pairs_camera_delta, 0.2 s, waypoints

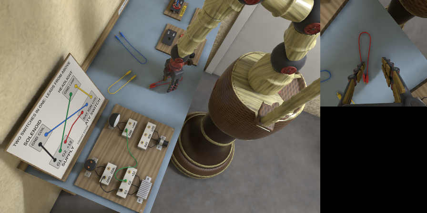R 43 -119 1360, -15 38 91, 45 85 -29, 55. Base. Camera 2127, 15 -39 -91

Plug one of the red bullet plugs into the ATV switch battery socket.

position x=-1 y=+5 z=+12 rotation rx=+0.0 ry=+0.1 rz=+0.0 | base forward=+0 left=+0 turn_left=+0.0
